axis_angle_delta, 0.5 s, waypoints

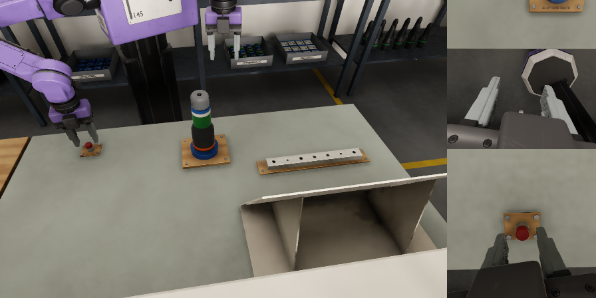R 372 -367 49, 0 0 -100, -25 -97 0, 42. L 455 74 227, 0 1 -100, -57 -82 -1, 59. Base. Camera 1082 -317 601, -59 36 -72, 53 85 -2

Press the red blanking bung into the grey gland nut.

right position: 0.0 -0.1 -1.7; rotation: -0.61 -0.79 0.02 0.1
left position: 0.0 0.0 0.0; rotation: 0.19 0.34 -0.92 0.1
base: 0.0 0.0 0.0
